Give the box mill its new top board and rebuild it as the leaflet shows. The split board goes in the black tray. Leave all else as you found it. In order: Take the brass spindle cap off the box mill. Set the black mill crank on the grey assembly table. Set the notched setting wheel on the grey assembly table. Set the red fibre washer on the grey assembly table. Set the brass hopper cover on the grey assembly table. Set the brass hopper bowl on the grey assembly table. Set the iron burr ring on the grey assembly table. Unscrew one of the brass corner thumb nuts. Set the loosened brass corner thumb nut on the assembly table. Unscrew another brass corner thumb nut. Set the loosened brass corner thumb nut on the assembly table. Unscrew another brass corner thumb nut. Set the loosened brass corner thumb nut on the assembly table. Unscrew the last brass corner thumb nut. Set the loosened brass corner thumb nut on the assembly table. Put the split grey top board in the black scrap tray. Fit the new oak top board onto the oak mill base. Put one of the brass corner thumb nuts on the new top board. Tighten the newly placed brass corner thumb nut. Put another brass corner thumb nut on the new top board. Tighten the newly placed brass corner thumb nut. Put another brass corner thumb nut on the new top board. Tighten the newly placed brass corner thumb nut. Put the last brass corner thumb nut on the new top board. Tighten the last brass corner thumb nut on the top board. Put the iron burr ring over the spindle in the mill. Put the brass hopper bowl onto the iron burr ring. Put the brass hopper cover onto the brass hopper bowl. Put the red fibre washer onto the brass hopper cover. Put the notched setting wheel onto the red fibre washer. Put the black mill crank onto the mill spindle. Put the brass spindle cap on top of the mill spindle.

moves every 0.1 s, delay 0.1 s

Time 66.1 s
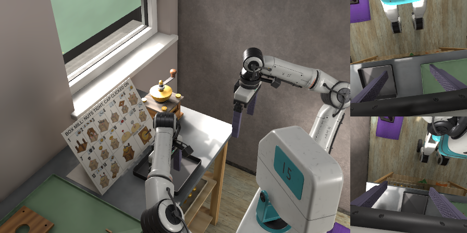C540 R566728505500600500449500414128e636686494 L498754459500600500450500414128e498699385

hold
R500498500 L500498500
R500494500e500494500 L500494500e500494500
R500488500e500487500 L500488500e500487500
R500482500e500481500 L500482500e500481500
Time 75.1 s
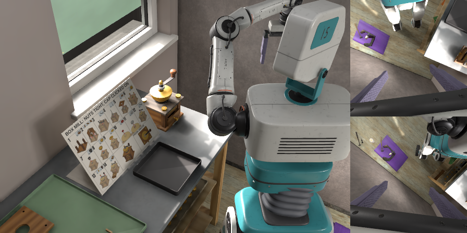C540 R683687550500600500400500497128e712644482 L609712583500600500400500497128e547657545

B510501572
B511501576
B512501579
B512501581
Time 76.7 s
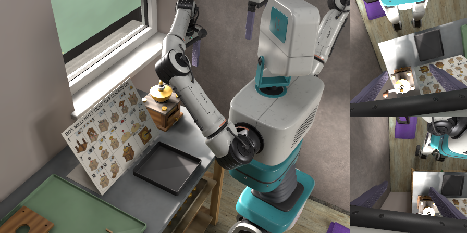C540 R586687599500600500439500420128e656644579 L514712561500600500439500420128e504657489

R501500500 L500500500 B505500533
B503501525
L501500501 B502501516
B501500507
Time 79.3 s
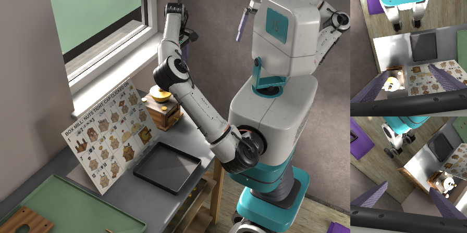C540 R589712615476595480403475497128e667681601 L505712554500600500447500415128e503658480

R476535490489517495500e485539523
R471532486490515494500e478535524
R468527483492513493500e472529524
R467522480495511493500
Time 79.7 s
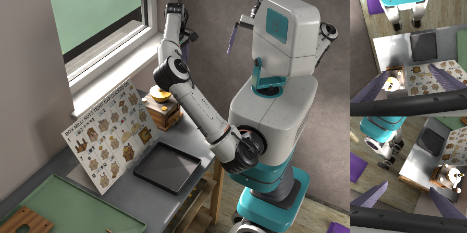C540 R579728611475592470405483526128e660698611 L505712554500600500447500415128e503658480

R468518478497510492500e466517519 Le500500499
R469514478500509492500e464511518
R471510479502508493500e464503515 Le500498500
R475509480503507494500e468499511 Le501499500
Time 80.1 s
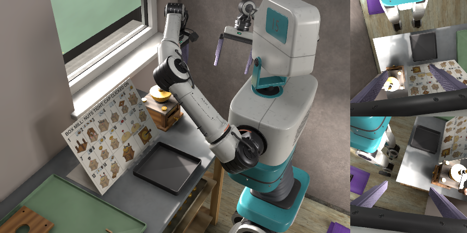C540 R565736602481593469409496541128e645706620 L505712554500600500447500415128e503657480

R479506483505506495500e470495508 Le501501500
R482505485506506495500e473492506
R486504487505506496500e477491504
R489502490505505497500e481493503
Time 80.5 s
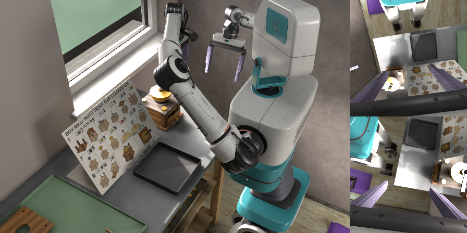C540 R556739595488597477413501550128e631704624 L505712554500600500447500415128e503657480

R492501493504503498500e486494502
R494501495503502499500e490495501
R496501497502501500500
hold
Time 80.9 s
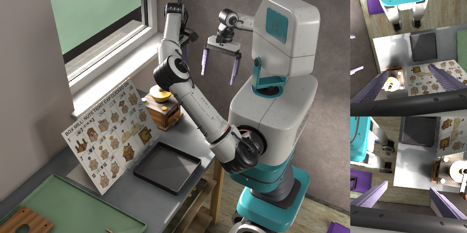C540 R552740591490598484416501555128e624701625 L505712554500600500447500415128e503657480

hold
R487501509497500502460 L497507510503485500460
R472501518494500504460 L493514521507469500460
R462502524492500505460 L490519530509458499460
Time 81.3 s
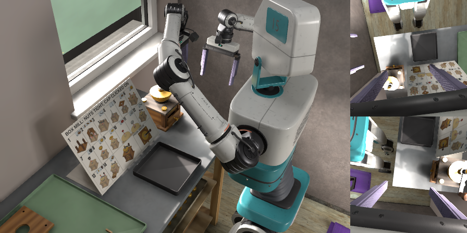C540 R549740592489598483416500555128e623701625 L505713556500600502455501411128e503657480

R458503526491500506500 L490521533511453498500
R456502528491501506460 L490521534512451496500
R456502528492501506460 L490521533513451494460e503503506
R455502528492500507460e472502498 L489521533513451492460e504503507
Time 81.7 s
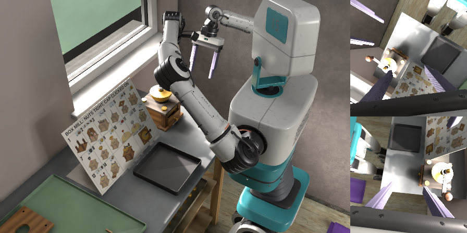C540 R532741604482594470416501555080e614704625 L501722569497599516521516404088e503659484

R456502528492500507478 L489521534513452490460e504504509
R456501528492501507500 L490521534514452488460
R458502526492501506500 L489520534515453487460
R465501521494500505500 L489520533515455485472
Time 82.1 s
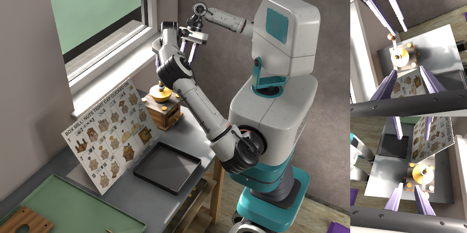C540 R513742616474587458417501555036e600705624 L496731584494595531582523447060e505661488

R474500516496500504500 L490519531514457484500
R486499509498501503500 L492515525512465486500
L494510519509475489500e498510506
L497506510505486494500
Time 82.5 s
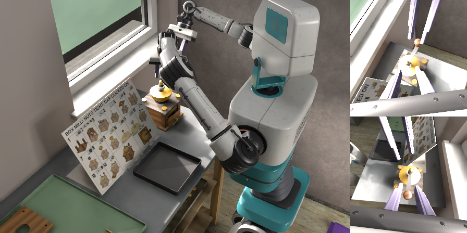C540 R502742623469582452417501555036e587704620 L492739597491589545599506508032e507666493

hold
hold
hold
hold
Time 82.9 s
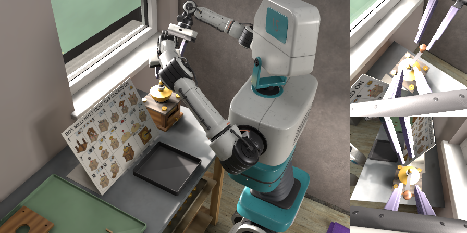C540 R502742623468582452417500556036e587704620 L491741600490588547598500521032e506667494

hold
R497509494
R493519488
R489526485
R489527484
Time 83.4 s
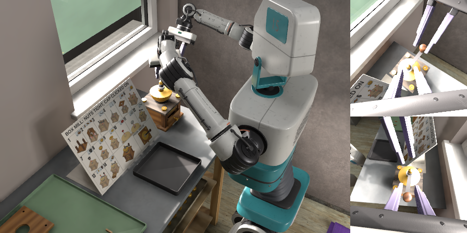C540 R500746620468582452417500556036e587707620 L491741599490588547598500520032e506667494

R491523486500501500500
R493517490
R495512493
R496510494
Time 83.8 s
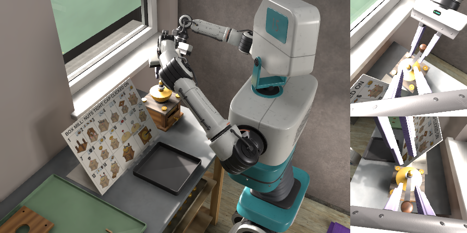C540 R496756615468582452417500556036e587712620 L491741599490588547598500520032e506667494

hold
hold
hold
R500500500500500500464
R500500500
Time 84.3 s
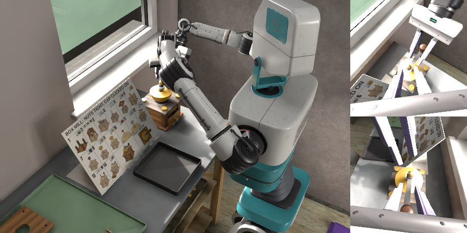C540 R495758613468582452417500556036e587713619 L491741599490588547598500520032e506667494

hold
hold
hold
hold
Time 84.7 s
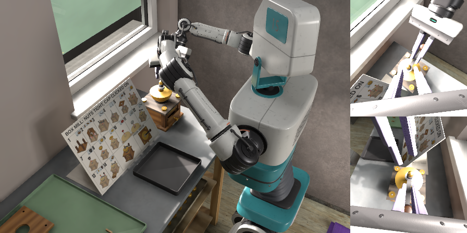C540 R495758613468582452417500556015e587713619 L491741599490588547598500520032e506667494

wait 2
L498512507e495515506
L496523514e494527512
L495527515e496529514
L497522513e498524511
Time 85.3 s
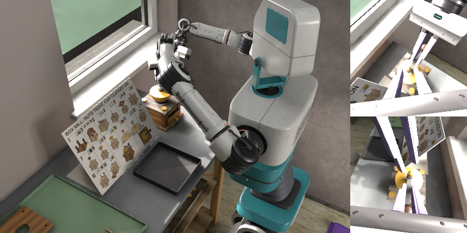C540 R495758613468582452417500556015e587713619 L490747603490588547598500520032e505673497

L498516509
L499510506
L499505503
hold
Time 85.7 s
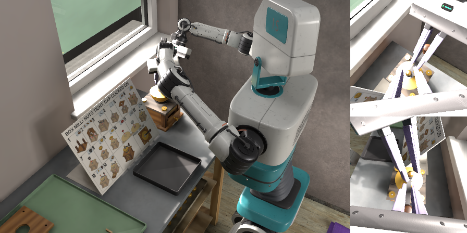C540 R495758613468582453417500556015e587713619 L490753607490588547598500520032e504681501

hold
L500500500500500500468
hold
hold
hold
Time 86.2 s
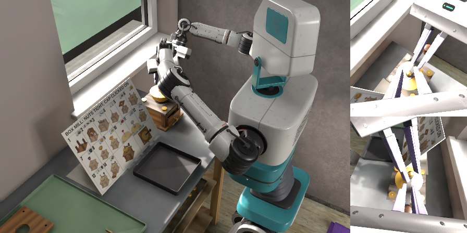C540 R495758613468582452417500556015e587713619 L489754607490588547598500520032e505682501

hold
hold
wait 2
R500501500498500501500 L500499500
R500502500497500502500 L500497500
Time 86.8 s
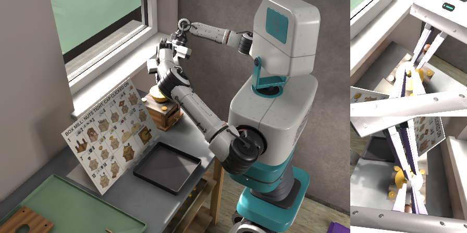C540 R495758613468582452417500556015e587713619 L489754607490588547598500520016e505682501

R500502501498500502500 L500494500
L500489500
L500485500
L500482499
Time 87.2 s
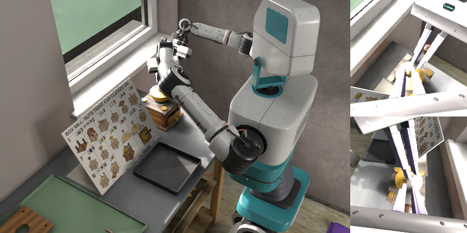C540 R495758613466579449417500556015e587714620 L490753607490588546598501520016e505681502

R500506500 L500480499
L499479499
L500489500
L499491501
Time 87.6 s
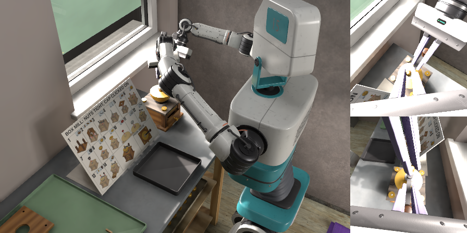C540 R495759613466580450417500556015e587714620 L490746607490588547598500520016e505679501

L500495500
hold
hold
hold
hold
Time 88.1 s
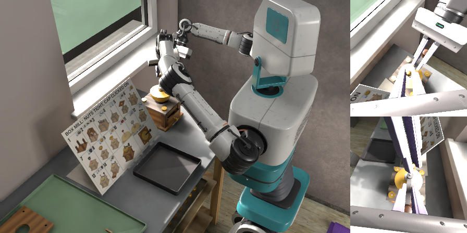C540 R495759613466580450417500556015e587714620 L490744607490588547598500520016e506678501

L509508492
L520516483
L528522477
L531525474
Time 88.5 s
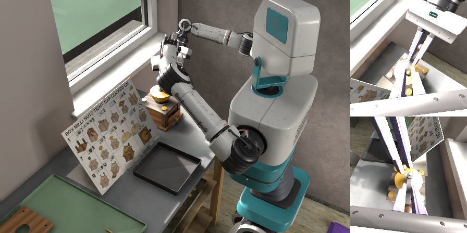C540 R495759613466580450417500556015e587714620 L495748602490587548598501520016e504674497

L533526473e507478490
L532526472e508482493
L532529472e503491495
L530531474e498500498
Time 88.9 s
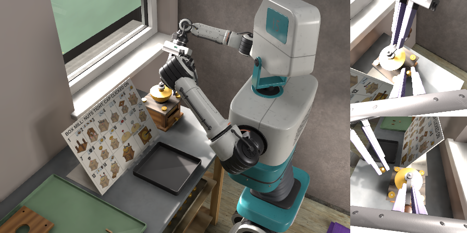C540 R495759613466580450417500556015e587714620 L509760590490587548598501520016e506665493

L528534477e495509502
L525538480e490519505
L520543485e484531507
L514545489e478544506
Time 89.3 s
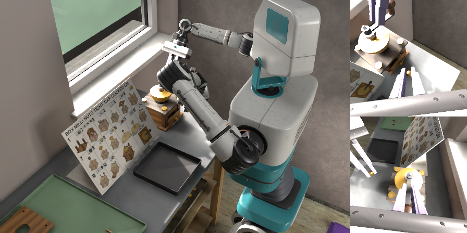C540 R495759613466580450417500556015e587714620 L521775580490588547598500520016e504669493

L509547493e480550506
L504547497e483553504
L501540499
L500531499
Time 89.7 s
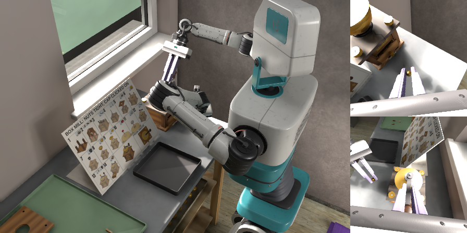C540 R495759613466580450417500556015e587714620 L524796578490588547598500520016e496690496

L500522500
L499515500501500500516e496517498
L499508500e496512497
hold
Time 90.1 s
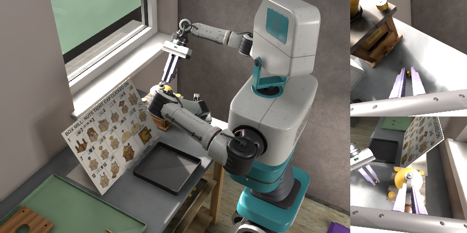C540 R495759613466580450417500556015e588714620 L524804578490587548598500520016e495700497

hold
hold
hold
R500496499505500496500 L501495497
R500489500509500493500 L501489494
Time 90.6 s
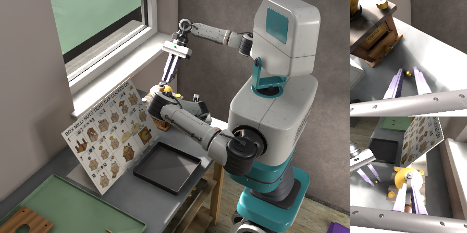C540 R495759613466580450417500556015e587714620 L524804578490587548598500520032e495701497

R499478500508500495500 L501486493
R501474497 L500486491499501500532
R510485483 L492483483497503501500
R518501467 L483479474495505502500e491470480
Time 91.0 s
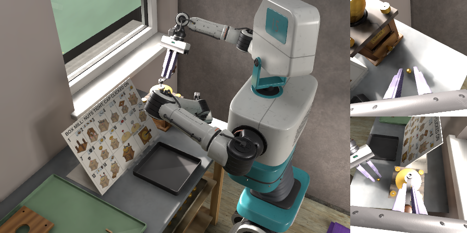C540 R495751613472586458417500556015e585708619 L524799574490587548598500520032e493697494

R522514457 L476480465494507502500e489466472
R523521455499499500500 L471483459494508502500e488467465
R523525455 L469485457494507502500
R522525455 L469486457494507502500e486481456
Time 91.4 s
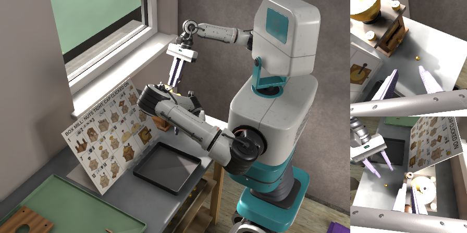C540 R504755596471586459417499556015e597712623 L515791560492590542599504510064e488683482

R523525455 L470487456494507502500e484492451
R523526456e515506502 L469487456494507502500e484501446
R522527457 L469487456493508502500e486506444
R522529458 L469487456493508502500e491506445
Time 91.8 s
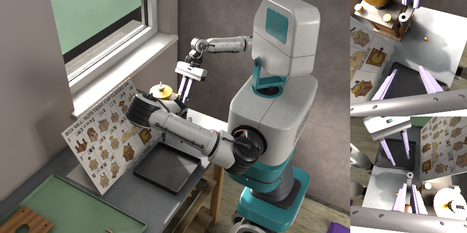C540 R513767577471586458417500556015e605716624 L501784542493593535600508499064e481679461

R520534462 L467487457494508501500
R517540467 L466487459494508501500e500506450
R513546474 L464486461494507502500e502509455
R509549482 L463487461493507502500
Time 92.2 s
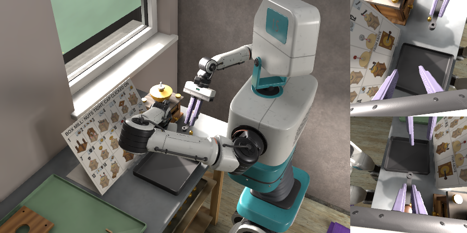C540 R522782560472586458417500556015e608721623 L487778523495596528599509486064e479681437

R506544490500499500500 L461486463493508501500
R503536496 L460486465494508501500
R501525499 L459486466494508501500
R500516499 L459487466494508500500
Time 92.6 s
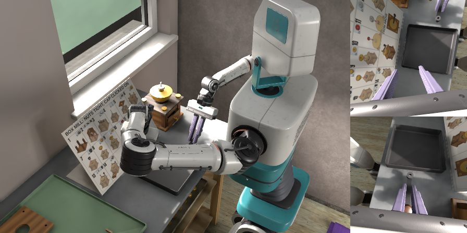C540 R525801555472586457417500555015e607729621 L470772507496598520596509475064e481684422

R500508501 L458486467494508500500e504499490
L458486467494508501500e503498494
L458487467494508501500e502499497
L458489467494508500500e500500501
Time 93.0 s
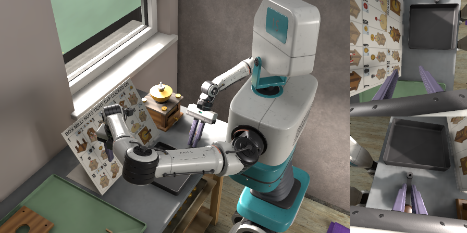C540 R525805554472586457417500555015e607731621 L452766492498599513593507463064e483685416

L458492467494509500500e497501506
L460498468493510500500e495503510
L470509476494509500500e495504511
R500501500500500500521 L483516486495507500500
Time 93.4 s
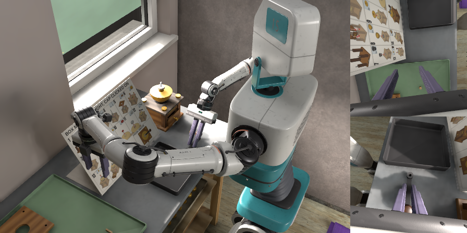C540 R525805555472586458417500555015e607731621 L434763478500600504587502450064e482686418

L492512494
hold
hold
L500500500
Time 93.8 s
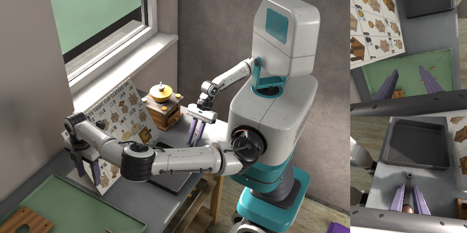C540 R524805555472586458417500555033e607731621 L429767474501600500583499445064e481687421

hold
hold
hold
R502487504502501497500 L507489497
R502472512504503495512 L514477492
